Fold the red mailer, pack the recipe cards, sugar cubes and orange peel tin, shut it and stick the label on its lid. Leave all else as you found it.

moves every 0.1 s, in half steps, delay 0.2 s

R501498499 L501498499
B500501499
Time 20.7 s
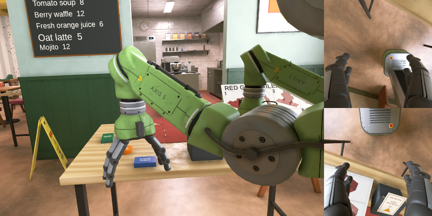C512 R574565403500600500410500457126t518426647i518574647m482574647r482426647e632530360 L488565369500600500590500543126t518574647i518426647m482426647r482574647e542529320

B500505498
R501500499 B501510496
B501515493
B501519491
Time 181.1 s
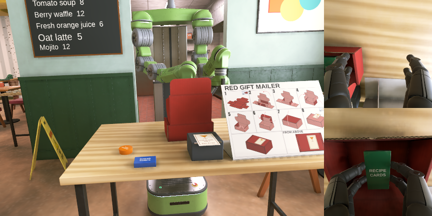C512 R536576499499600501600501509049t518467646i518533646m482533646r482467646e498514566 L581557520499600499600501509126t518574647i518426647m482426647r482574647e576517595

R500536500
R498524502
R498516502t500517495i500474492m500474492r500526492
R498508502t500506499i500491499m500491499r500509499
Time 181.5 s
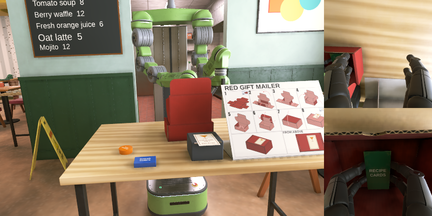C512 R536586499499600501600501509049t518467646i518533646m482533646r482467646e499517566 L581557520499600499600501509126t518574647i518426647m482426647r482574647e576517595

Rt500499500i500501500m500501500r500499500
Rt500499500i500501500m500501500r500499500
Rt500499500i500501500m500501500r500499500
Rt500498500i500502500m500502500r500498500
Rt500495500i500506500m500506500r500495500
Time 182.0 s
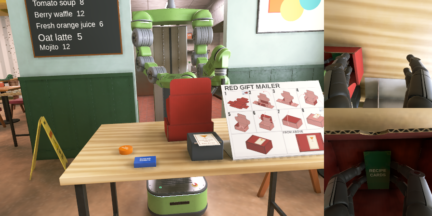C512 R536587499500600500600500509055t518464646i518535647m482535647r482464647e498518566 L581557520499600499600501509126t518574647i518426647m482426647r482574647e576517595

Rt500492500i500509500m500509500r500492500
Rt500494500i500507500m500506500r500494500
Ri500503500
Lt500497500i500503500m500503500r500497500
L502498502t500491500i500508500m500508500r500492500
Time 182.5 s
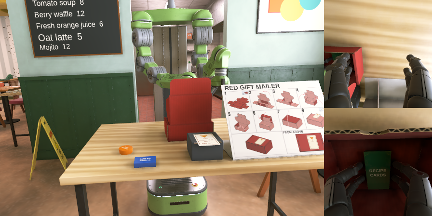C512 R536587499499600500600501509069t518458646i518542647m482542647r482458647e498518566 L581557520499600499600501509126t518574647i518426647m482426647r482574647e576517595

L508498501t500488500i500512500m500511500r500489500
L510498499t500489500i500511500m500511500r500490500
L508500499t500492499i500511499m500510499r500490499
L506500500t500494500i500511500m500510500r500490500
Lt500495500i500511500m500511500r500490500
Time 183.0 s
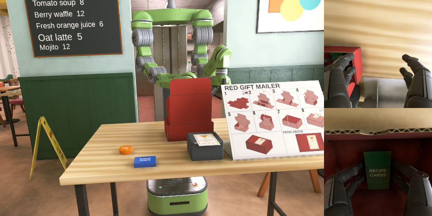C512 R536587499499600500600501509070t518457646i518543647m482542647r482457647e498518566 L583557520499600499600501509108t518562647i518438647m482438647r482563647e577517594

Lt500494500i500512500m500512500r500489500
L498498504t500493500i500511500m500511500r500489500
Lt500492500i500505500m500504500r500491500
Lt500492500i500504500m500505500r500496500
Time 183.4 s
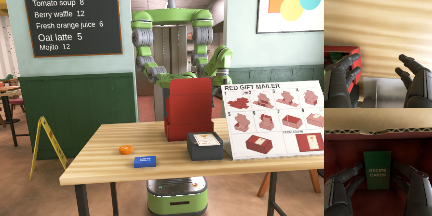C512 R536587499499600500600501509070t518457646i518543647m482542647r482457647e498518566 L584557520499600499600501509087t518555647i518451647m482451647r482550647e577517594

Lt500492500r500497500
L498498502t500498500i500511499m500510499r500491499
R498498502 Lt500502500i500501500m500501500r500498500
Lt500498500
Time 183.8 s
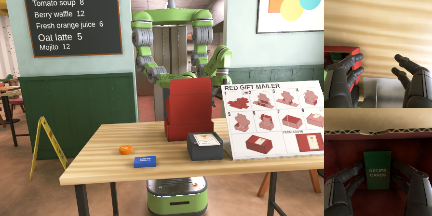C512 R536587499499600500600501509070t518457646i518543647m482542647r482457647e498518566 L583557520499600499600501509070t518545647i518458647m482458647r482543647e577517594

Re498510502 Lr500503500
hold
hold
R498468504 L502498502
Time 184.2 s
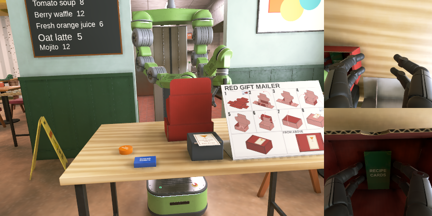C512 R536587499499600500600501509070t518457646i518543647m482542647r482457647e498519566 L583557520499600499600501509067t518543647i518460647m482460647r482540647e577517594

R497434508t500498500i500503500m500503500r500497500 L506498500
R495410518t500495500i500505500m500506500r500495500e493482512 L506498500
R484400531m500505500r500495500
R459416549
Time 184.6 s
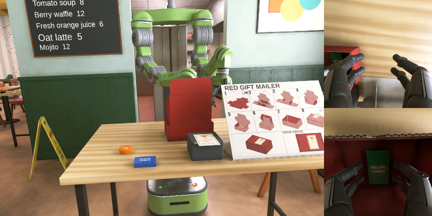C512 R536580499500600500600500509071t518457646i518543647m482543647r482457647e498517567 L584557520499600499600501509066t518542647i518459647m482459647r482541647e577517594

R434440564
R417462571
R409474568
R398480556
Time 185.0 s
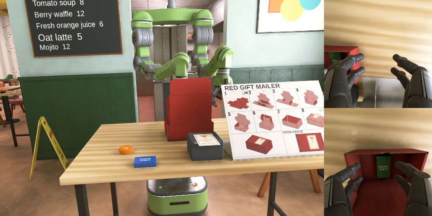C512 R527563509500600499600500509079t518452646i518547647m482548647r482452647e491514577 L585557520499600499600501509066t518542647i518459647m482459647r482541647e577516594

R391484537504494500500
R387486515502472502500
R388490491502446502500
R404498460502434502500
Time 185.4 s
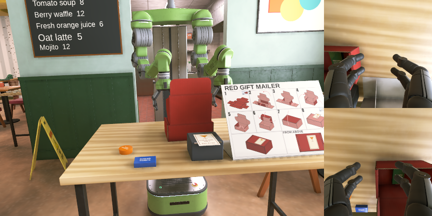C512 R506558521501600499599499511079t518452646i518547647m482548647r482452647e481514592 L584556520499600499600501509066t518542647i518459647m482459647r482541647e577516593

R424508429502432502500
R458518405500434504500e498502414
R487522393498434502500
R501524390498432502500
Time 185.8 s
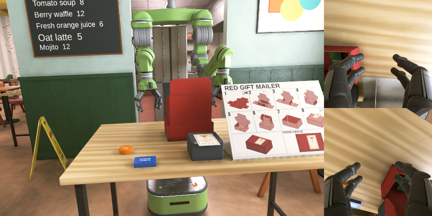C512 R485558513501600501585499553079t518452646i518548647m482548647r482452647e478517586 L584556520499600499600501509066t518542647i518459647m482459647r482541647e577517593

R505524388496432502500
R507524388496432500500 L500500504
R507524388496432500500
R507524390494434500500
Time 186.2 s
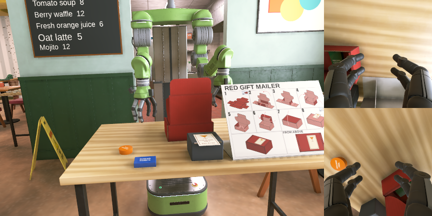C512 R484564488500600502549498587079t518452646i518548647m482548647r482452647e479516563 L584556519499600499600501509066t518542647i518459647m482459647r482541647e577517594

R507520398494440500500
R504510438494462500500
R501500480
hold
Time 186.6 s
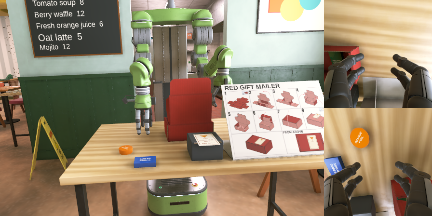C512 R486570464500600502502498600079t518452646i518548647m482548647r482452647e481508540 L584557520499600499600501509066t518542647i518459647m482459647r482541647e577517594

hold
hold
hold
R502500498
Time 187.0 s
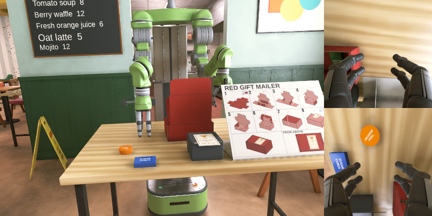C512 R486570462500600500496500600079t518452646i518548647m482548647r482452647e481508539 L584556520499600499600501509066t518542647i518459647m482459647r482541647e577517594

L500500500
hold
hold
L500498502
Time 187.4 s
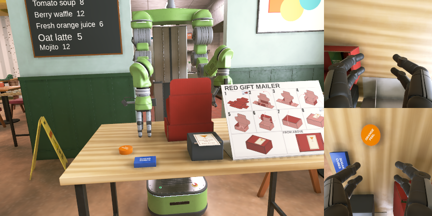C512 R486570461500600500496500600079t518452646i518548647m482548647r482452647e481507539 L584557519499600499600501509066t518542647i518459647m482459647r482541647e577517594

hold
B503500500
B511500500
B523500500
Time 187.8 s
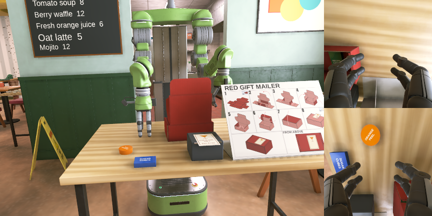C512 R486570461500600500496500600079t518452646i518548647m482548647r482452647e481507539 L584557520499600499600501509066t518542647i518459647m482459647r482541647e577517594

B534500500
B541500500
B544500500
B544500500
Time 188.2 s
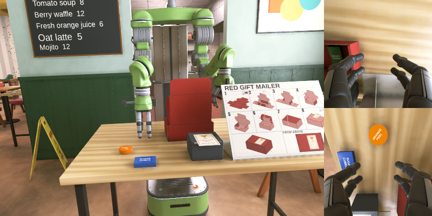C512 R486569454500600499496501600079t518452646i518548647m482548647r482452647e481507529 L585556512499600499600501509066t518542647i518459647m482459647r482541647e578517584

B540500501
B532500501
B521500500
B509500500
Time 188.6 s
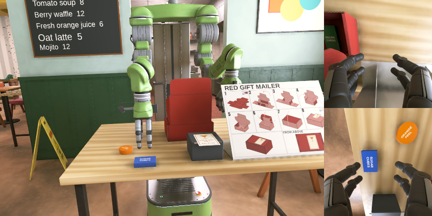C512 R488570432500600500496500600079t518452646i518548647m482548647r482452647e483507511 L586557491499600499600501509066t518542647i518459647m482459647r482541647e579517566

hold
hold
hold
hold
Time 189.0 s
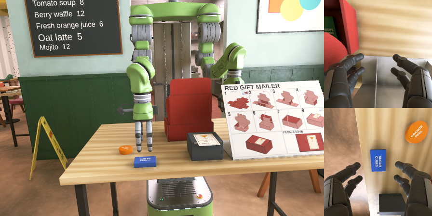C512 R488570428500600500496500600079t518452646i518548647m482548647r482452647e483508506 L587557486499600499600501509066t518542647i518459647m482459647r482541647e579517561

hold
hold
hold
hold
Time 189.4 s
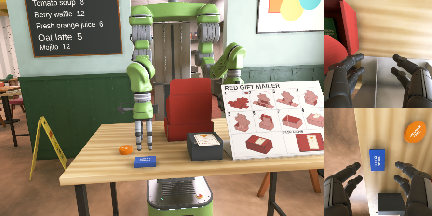C512 R489570428500600500496500600079t518452646i518548647m482548647r482452647e483507505 L587557486499600499600501509066t518542647i518459647m482459647r482541647e579517560

hold
R496520504t500502500i500498500m500498500r500502500
R492544503t500505500i500494500m500494500r500506500
R494560502t500502500i500499500m500498500r500502500
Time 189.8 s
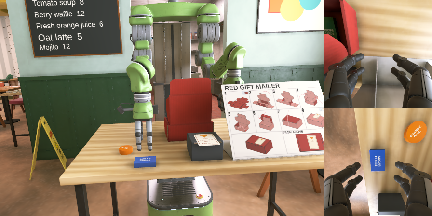C512 R488570428500600500496500600079t518452646i518548647m482548647r482452647e483507505 L587557486499600499600501509066t518542647i518459647m482459647r482541647e579517560

R498562500t500505500i500494500m500494500r500506500
R500552502t500502500i500498500m500498500r500502500
R500534504t500505500i500492500m500493500r500508500
R500518504t500513498i500480497m500480497r500520497
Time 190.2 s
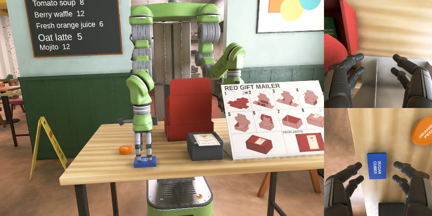C512 R487582428500600501496499600072t518456646i518544647m482544647r482456647e483509504 L587557486499600499600501509066t518542647i518459647m482459647r482541647e579517560

R500506502t500504500i500496500m500496500r500504500
Rt500506500i500496500m500496500r500500501
Ri500495500m500495500r500505500
R500500502t500514497i500479495m500479495r500521495
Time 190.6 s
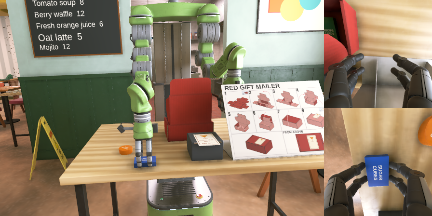C512 R487587428500600500496500600050t518465645i518531646m482532646r482467646e483510504 L587557486499600499600501509066t518542647i518459647m482459647r482541647e579517560

Rt500522494i500468489m500467489r500534489
Rt500525492i500465486m500464486r500536486
R500494504i500466487m500465487
R500476504r500535487
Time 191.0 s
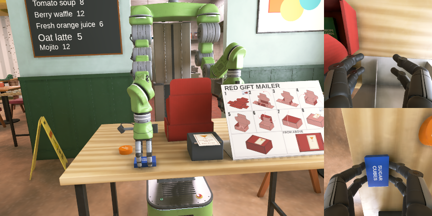C512 R487588428500600500496500600046t518468646i518530646m482530646r482469646e483510504 L587557486499600499600501509066t518542647i518459647m482459647r482541647e579517560

R500452502t500524493
R500424502
R500408504
R500436504
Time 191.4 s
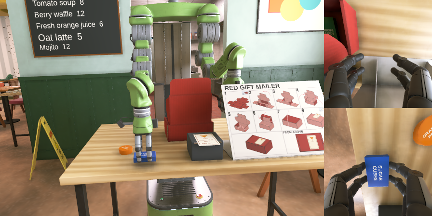C512 R487581428500600500496500600045t518468646i518530646m482530646r482469646e483510505 L587557486499600499600501509066t518542647i518459647m482459647r482541647e579517560

hold
hold
R500498500
B499500500
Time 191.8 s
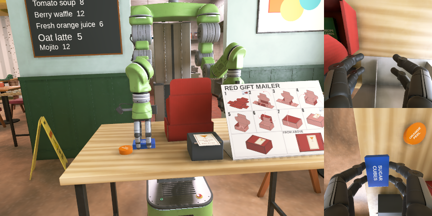C512 R487570428500600500496500600045t518468646i518530646m482530646r482469646e483508506 L587557486499600499600501509066t518542647i518459647m482459647r482541647e579517560

B491500500
B477501501
B462502502
B451503503
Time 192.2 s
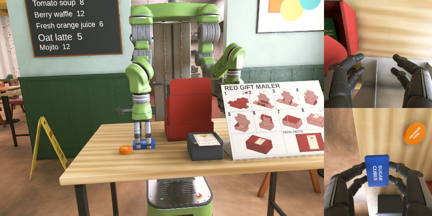C512 R487571430500600501496499600045t518468646i518530646m482530646r482469646e483508507 L587557488499600500600501509066t518542647i518459647m482459647r482541647e579517562

B446503503
B449503502
B458502502
B473501502
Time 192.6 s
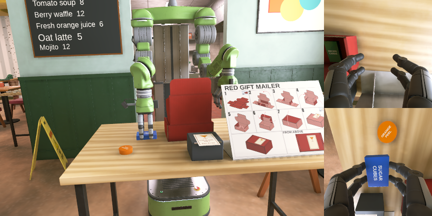C512 R488569453500600499495501600045t518468646i518530646m482530646r482469646e483508527 L587556512499600499600501510066t518542647i518459647m482459647r482541647e579517583

B489500501
hold
hold
hold
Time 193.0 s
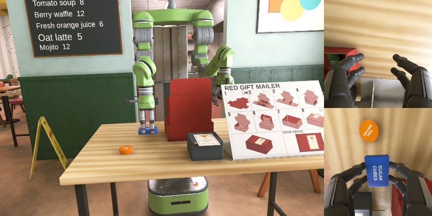C512 R489569463500600499495501600045t518468646i518530646m482530646r482469646e483507539 L587556522499600499599501510066t518542647i518459647m482459647r482541647e579517595

hold
hold
hold
hold
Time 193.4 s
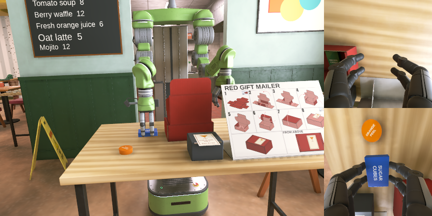C512 R489570461500600500495500600045t518468646i518530646m482530646r482469646e483508539 L587557520499600499599501510066t518542647i518459647m482459647r482541647e579517595

hold
hold
R488492547500532500500
R478482595500562500500
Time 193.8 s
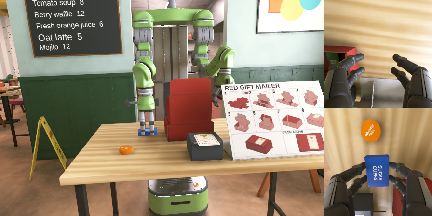C512 R489570461500600500495500600045t518468646i518530646m482530646r482469646e483507539 L587557521499600499599501510066t518542647i518459647m482459647r482541647e579517595

R473480612500572500500
R473478610502574500500
R474482606504574500500
R476484602504574498500
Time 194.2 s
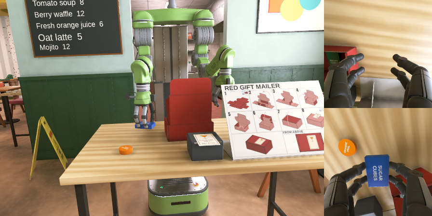C512 R484567480500600498538501593045t518468646i518530646m482530646r482469646e481516554 L587557521499600499599501510066t518542647i518459647m482459647r482541647e579517595

R484486603502574498500
R496484604504574500500
R531486589504574500500
R571490566504572498500
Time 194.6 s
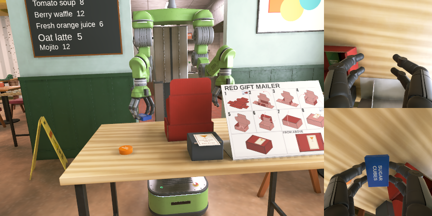C512 R480563502500600498581501559045t518468646i518530646m482530646r482469646e479518576 L587557520499600499599501510066t518542647i518459647m482459647r482541647e579517594

R597494540504560498500
R609498519502542500500
R614500501502522500500
R617500489502508498500
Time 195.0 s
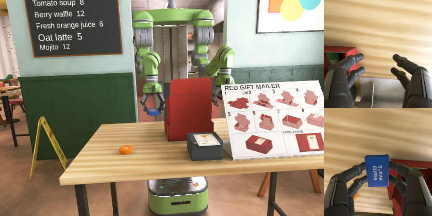C512 R496561514499600499599501514045t518468646i518530646m482530646r482469646e481514589 L587557521499600499599501510066t518542647i518459647m482459647r482541647e579517594

R616498473
R609498460
R602496452
R588502451
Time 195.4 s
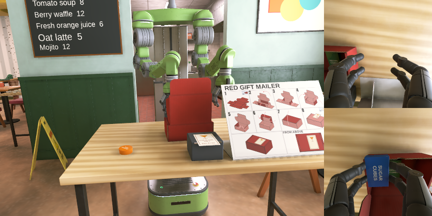C512 R521562510499600500600501508045t518468646i518530646m482530646r482469646e488511581 L587557521499600499599501510066t518542647i518459647m482459647r482541647e579517594

R553526462
R518552475
R501568488
R498570496
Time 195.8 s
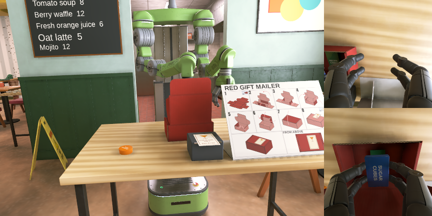C512 R536566501499600501600501508045t518468646i518530646m482530646r482469646e499508568 L588557520499600499599501510066t518542647i518459647m482459647r482541647e579517595

R498556500
R500540500
R500528502
R498518502t500518495i500473491m500473491r500527492
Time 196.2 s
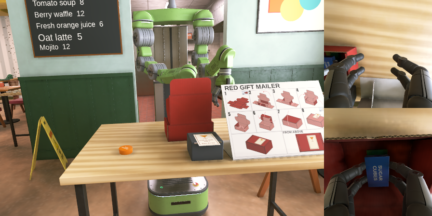C512 R536579499500600501600500508045t518468646i518530646m482530646r482469646e499513566 L587557521499600499599501510066t518542647i518459647m482459647r482541647e579517595

Rt500506499i500491498m500490498r500509498
Rt500499500i500501500m500501500r500499500
Rt500499500i500501500m500501500r500499500
R500500502t500499500i500501500m500501500r500499500
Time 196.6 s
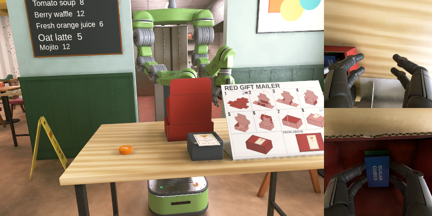C512 R536583499500600500600500508047t518467646i518530646m482531646r482468646e499515567 L587557521499600499599501510066t518542647i518459647m482459647r482541647e579517595

Rt500498500i500502500m500502500r500498500
Rt500494500i500507500m500506500r500494500
Rt500492500i500509500m500508500r500492500e498510502
Rt500495500r500494500
Rt500498501i500504501
hold
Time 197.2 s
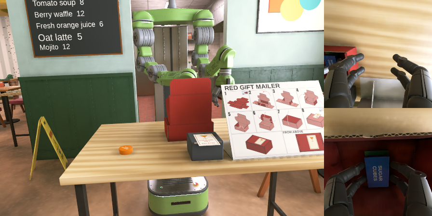C512 R536583499500600500600500508061t518461646i518537646m482537646r482462646e499516567 L587557521499600499599501510066t518542647i518459647m482459647r482541647e579517595

hold
Rm500500501
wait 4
R498498504
hold
hold
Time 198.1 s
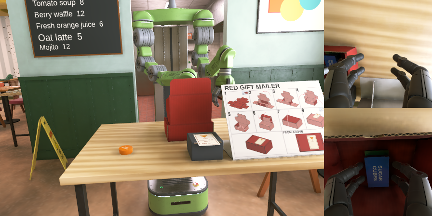C512 R536583499500600500600500508067t518459647i518541647m482541647r482459646e499516567 L587557521499600499599501510066t518542647i518459647m482459647r482541647e579517595

hold
R498468504
R497436508t500497500i500503500m500503500r500497501
R488416523498502500500t500495500i500505500m500506500r500494501
R475412540r500495500
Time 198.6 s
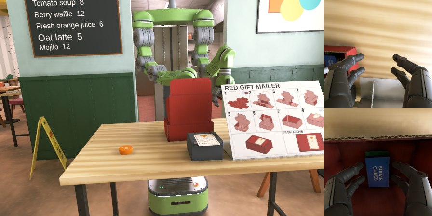C512 R536580500500600500600500508067t518459647i518541647m482541647r482459646e499515567 L587557521499600499599501510066t518542647i518459647m482459647r482541647e579517595

R451430558498504500500e466494553
R428456571
R414474569500504502500
R407480563500504502500
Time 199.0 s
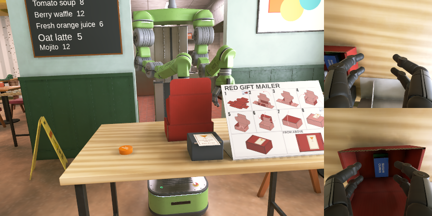C512 R531563507501600498600500506076t518454647i518546647m482546647r482454647e494512576 L587557521499600499599501510066t518542647i518459647m482459647r482541647e579517595

R400482548500504502500
R393484532500506502500
R391488509
R390492489500504502500
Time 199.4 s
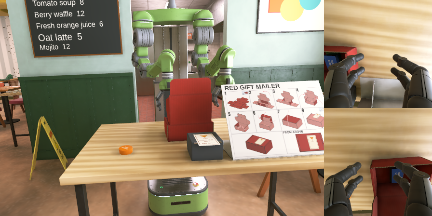C512 R511558520501600495600499503076t518454647i518546647m482546647r482454646e483513593 L587557521499600499599501510066t518542647i518459647m482459647r482541647e579517594

R399498464498504502500
R413504439498504502500
R434512417498504502500
R453518404498504504500
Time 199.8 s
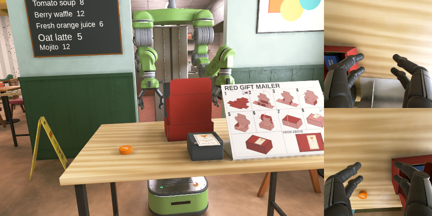C512 R488557518501600495600499500076t518454647i518546647m482546647r482454646e479513595 L587557521499600499599501510066t518542647i518459647m482459647r482541647e579517594

R464520397496504504500
R468520395494506502500
R470520395
R470518395494504502500
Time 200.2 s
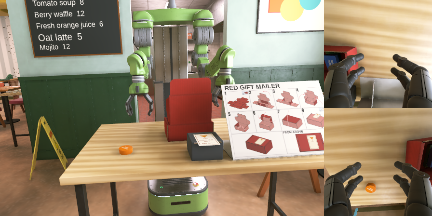C512 R476561498500600494600500497076t518454647i518546647m482546647r482454646e478513577 L587557521499600499599501510066t518542647i518459647m482459647r482541647e579517594

R470518395494504502500
R470520395494504502500
R471518403492504501500
R477514416492504501500
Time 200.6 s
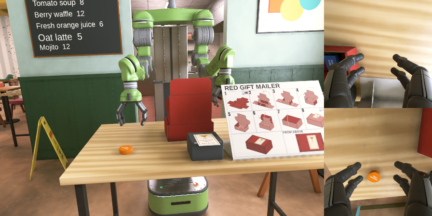C512 R470566474500600493600500494076t518454647i518546647m482546647r482454646e475510555 L587557521499600499599501510066t518542647i518459647m482459647r482541647e579517595

R486506451
hold
R500498502
hold
